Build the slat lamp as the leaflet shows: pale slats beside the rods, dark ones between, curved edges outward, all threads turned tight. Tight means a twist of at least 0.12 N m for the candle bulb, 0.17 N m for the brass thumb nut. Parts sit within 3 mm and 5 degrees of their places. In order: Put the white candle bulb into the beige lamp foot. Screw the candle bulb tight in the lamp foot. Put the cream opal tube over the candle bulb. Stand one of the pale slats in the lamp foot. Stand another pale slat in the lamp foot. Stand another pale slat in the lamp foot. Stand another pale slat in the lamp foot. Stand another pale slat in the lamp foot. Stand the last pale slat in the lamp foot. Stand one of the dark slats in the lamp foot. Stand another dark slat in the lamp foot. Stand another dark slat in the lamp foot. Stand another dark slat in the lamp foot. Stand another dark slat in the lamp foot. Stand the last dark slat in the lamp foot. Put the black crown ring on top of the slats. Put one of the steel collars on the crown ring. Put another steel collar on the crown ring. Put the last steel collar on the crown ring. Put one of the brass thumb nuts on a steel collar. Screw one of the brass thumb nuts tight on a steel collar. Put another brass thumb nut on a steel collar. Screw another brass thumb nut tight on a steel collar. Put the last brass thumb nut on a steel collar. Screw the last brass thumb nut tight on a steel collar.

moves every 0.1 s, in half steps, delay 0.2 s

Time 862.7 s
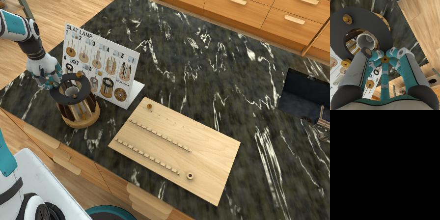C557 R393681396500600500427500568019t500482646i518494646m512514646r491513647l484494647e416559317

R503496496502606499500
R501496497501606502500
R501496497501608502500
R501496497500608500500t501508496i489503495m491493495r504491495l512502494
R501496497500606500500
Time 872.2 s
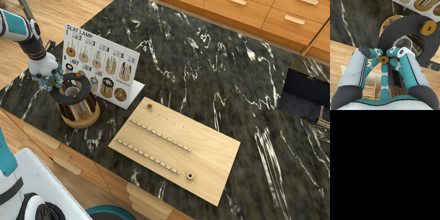C557 R394681396500600500548500412029t500477646i520493647m512517646r485518647l478492647e416559317

R501498497500398500500r501500500
R501498497500394500500i501500500
R501498497500394500500m501501501
R501498497500394500500
R501496497500394500500
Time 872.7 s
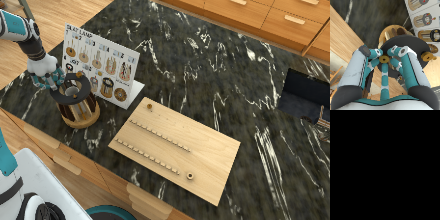C557 R394681396501600500598499480029t500478646i522493647m513518646r486519646l478493646e416559317

R500498496500392500500
R500498496500392500500
R501498497498394501500
R501498497498394501500t500499500
R501498497500394500500
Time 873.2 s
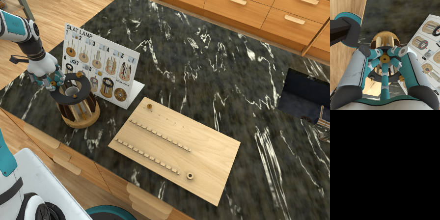C557 R393681396500600500577499564030t500478646i522493647m514519647r486519646l478493646e416558316

R501498497500394500500
R500496496500392500500
R500498496500392500500
R501498497500394500500
R501498497500394500500
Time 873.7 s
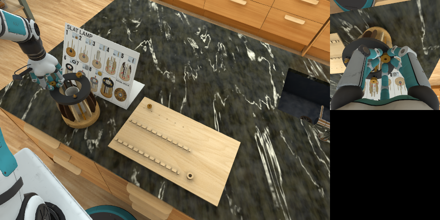C557 R394681396500600500478500598031t500477647i522493647m514519647r486519646l478493646e417558316

R501498497500394500500
R500498496500394500500
R501498497500394500500
R501496497500392500500
R501498497500392500500
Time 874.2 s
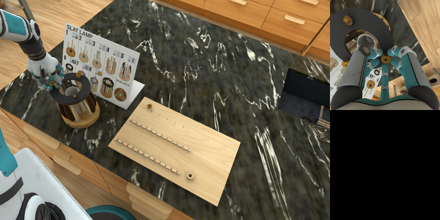C557 R394681396500600500406500535031t500477647i522493647m514519647r486519646l478493646e417558316

R500498496500394500500
R500498496500394500500
R501498497500394500500
R501498497500394500500
R501498497500394500500
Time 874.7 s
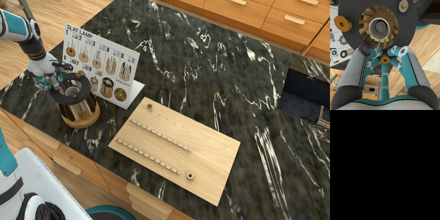C557 R394681396500600499419499441031t500477647i522493647m514519647r486519646l478493646e417559317

R501496497500392500500t500503500i496501500m497497500r502498500l503501500
R501496497500392500500t500505500i494502500m496495500r503496500l504502500
R500498496500414500500l504502500
R500498496500456500500t500505500i494502499m496495499r500500499l505502500
R501498497t500505500i494502500m496495500r499501500l500500499
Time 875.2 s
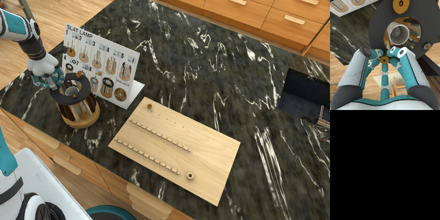C557 R394681396500600499501499400023t500481647i518494647m511515647r488517647l480494647e416559317

Rt500500499i494502500m499499500
R501498497501500502500t500502499i498501499m498496498r502498500l504502499
Rt500505497i494502496m495492495r505494497l510503496
Rt500507497i494502495m495491494r506493496l511504496
R498498496500520500500r504494496
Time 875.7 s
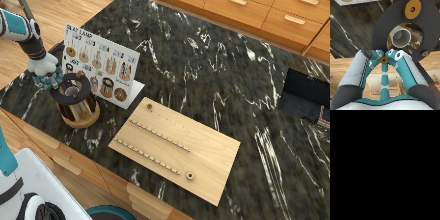C557 R394681396500600499506500400021t500482647i514496647m510514648r488517647l481494647e417559317

R500498496500562500500i493502496m494492495
R500498496502594499500
R501498497502606499500i492503495m492492494r502493497l510502495
R499498498500606500500t500506497i491504495m491491493r503491496l512502494
R500498500500606500500t500507497i490504494m490490493l513502494
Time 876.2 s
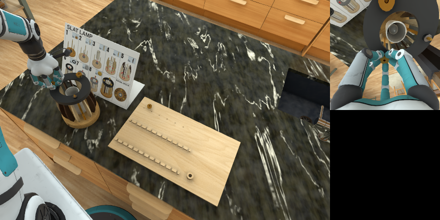C557 R394681396500600500449500414020t500483646i514495646m511514647r489517646l481495647e417558316

R500498500500608500500
R500498500500608500500r503490495
R501498502500608500500i490504494l512502494
R501498502502606499500
R503498501502606499500
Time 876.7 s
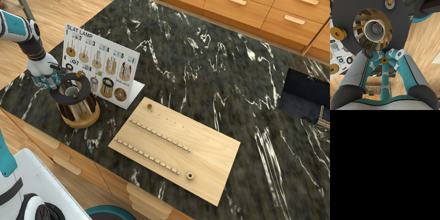C557 R393681396500600499401500486020t500483646i514495646m510514647r489516646l482494647e417559317

R504498503500608500500
R504498503500608500500
R505498502502608499500t500507496i490505494r502491496
R505498502502606499500
R507498501502606499500
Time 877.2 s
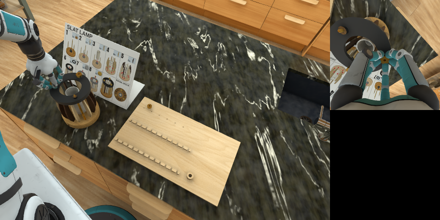C557 R393681396500600500443500582020t500483647i515495646m511514647r490516646l482494647e416559316

R507498501500608500500
R507498501500608500500
R508498498502606499500
R508498498502606499500r501491497
R507498496500608500500
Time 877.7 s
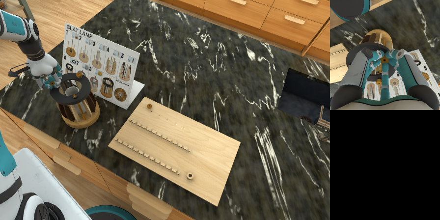C557 R393681396500600500537500593020t500482647i515495646m510514647r489515646l483494647e416558316

R507498496500608500500
R507498496500608500500
R506498495500606500500
R506498495499606498500
R505498493499608498500
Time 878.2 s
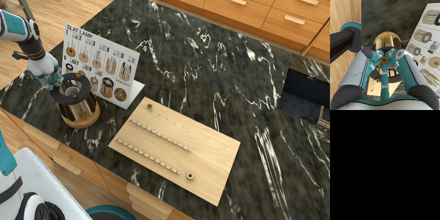C557 R393681397500600500598500519019t500482647i514495646m510513647r489515646l482493647e417559317

R504498494500608500500
R504498494500606500500t500506497i493503496m493494495r501495497l508503496
R504498494499606498500t500502499i498501499m498498499r501499499l503501499
R502498495499600498500t500499500i501500500m501500500r500501500l500500499
R502498495500564500500m501501500l500500499
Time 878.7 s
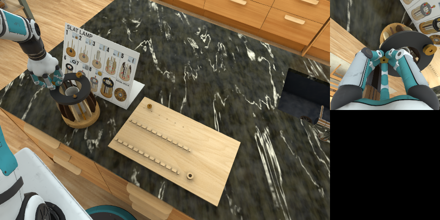C557 R394681397500600500569500428020t500482647i514495646m509513647r488515646l481493647e417559317

R500498496t500499500i501500500r499500500l500499500
Rt500499500i501500500m500501500r499500500l500499500
Rt500497500i504499500m502503500r497503500l497499500
Rt500496500i504499500l497499500
Rt500497500m502503500
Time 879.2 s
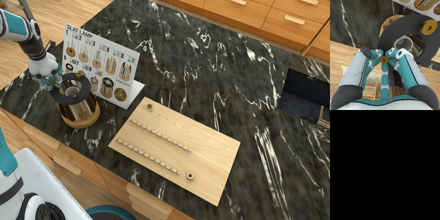C557 R394681396500600499546500411024t500479647i517494647m511515647r487517646l480492647e417559317

R501498497502494499500t500499500i504499500m502503500r500501500l500501500
R501498497502456499500r501500500
R500498496500416500500i502500500
R500498496500396500500
R501498497500394500500
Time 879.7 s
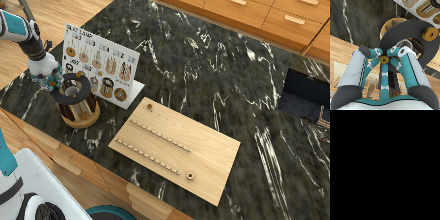C557 R394682396500600500565500424031t500477647i521493647m514518647r486519646l478492647e416559317

R501496497500394500500
R501496497500392500500
R501498497500392500500
R500498496500394500500
R500498496500394500500
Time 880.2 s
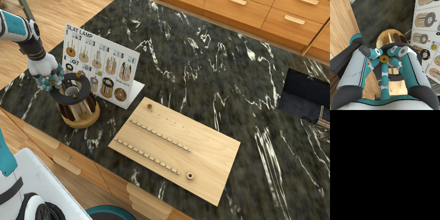C557 R394681396500600500599500513031t500477647i522493647m514519647r486519646l478492647e416558316

R501498497500394500500
R501498497500394500500
R501498497500392500500
R501498497500392500500
R501498497500394500500
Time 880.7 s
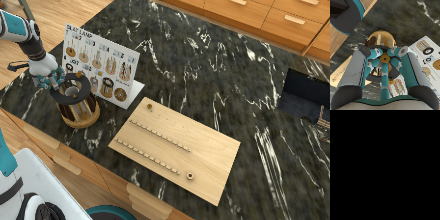C557 R394681396500600501534500594031t500477647i522493647m514519647r486519646l478492647e417558316

R501498497500394500500
R500498496500394500500
R500498496500392500500
R501496497500392500500
R501496497500394500500
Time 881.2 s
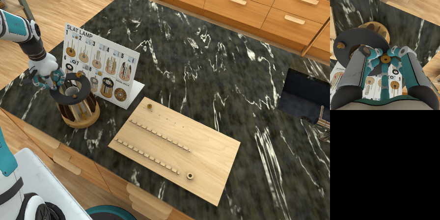C557 R394682396499600500439499580031t500477647i522493647m514519647r486519646l478492647e417558316

R501498497500394500500
R501498497500392500500
R501498497500392500500
R500498496502394499500
R500498496502394499500
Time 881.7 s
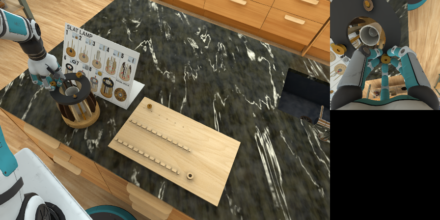C557 R394681396499600499400499492031t500477647i522493647m514519647r486519646l478492647e417559317

R500498496500394500500
R501498497500394500500
R501498497500392500500t500502499i499500500m499498499l501501499
R501498497500392500500t500505499i496501500m497496499r502497500l505502499
R501498497500394500500t500506500i495502500m496495500r503496500l505502500
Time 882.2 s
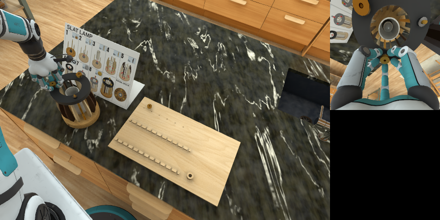C557 R394681396500600500452500412030t500477647i522493647m514519647r486519646l478493647e417559317

R501496497500422500500i495502500m497496500
R500498496500464500500t500504500i495502500m497496500r501500500l499500500
Rt500501500i495502500
Ri495502499m499499499r500501499
Rt500504498i496501498m497496498r503495498l506503498
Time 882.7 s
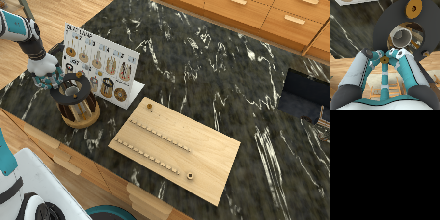C557 R394681396500600499506499400022t500482647i516495647m510514647r488517647l480492647e416559317

R500498496500528500500t500507496i493502495m495493495r506491495l512505495
R500498496500570500500m495493496r505492496l511504496
R501498497500598500500l509504496
R501496497502606499500t500507497i492503496m493493495r504492496l509504495
R501496497502606499500t500508496i491503495m492492494r505490495l511504494
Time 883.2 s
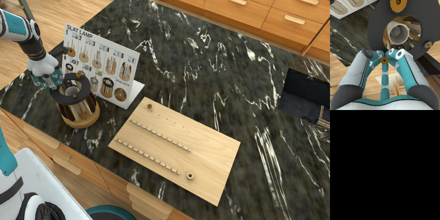C557 R394682396500600499473499404020t500483646i515495646m510513647r489516646l482493647e416559317

R501498497500606500500i490503495
R501498497500608500500r505489495
R500496500502608499500
R500496500502608499500m491491494l511503495
R502498499500606500500
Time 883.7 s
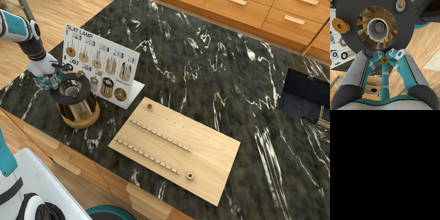C557 R394682396500600499404500471019t500484646i515496646m511513647r489516646l482494646e417559317

R503498501500606500500
R503498501502608499500
R503498501502608499500
R504498500500606500500
R505498502500606500500
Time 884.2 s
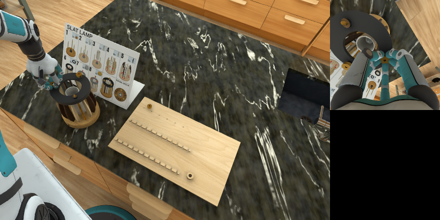C557 R393682396500600500430500572019t500483646i515495647m511513647r489516646l483493647e416559317

R505498502502608499500i489503494m490492494r503490495
R506498499502608499500
R506498499500606500500
R506498499500606500500
R508498498500608500500
